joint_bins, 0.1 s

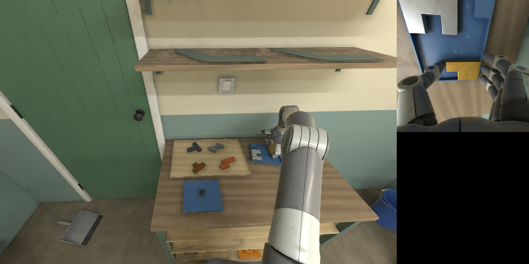R joints 14 55 -4 58 -15 71 -35, 783 -196 38, 11 -2 -99, 99 -5 12, 88, tips 0 -57 176, 30 54 178, 0 55 178, -30 55 178. Torso joints 654. Base. Camera 25 169 735, 77 11 -63, 14 -99 0

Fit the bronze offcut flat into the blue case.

128 127 128 128 128 129 128 148 128 128 128 128 128 128 128 128 128 128 128 128 128 128 128 128
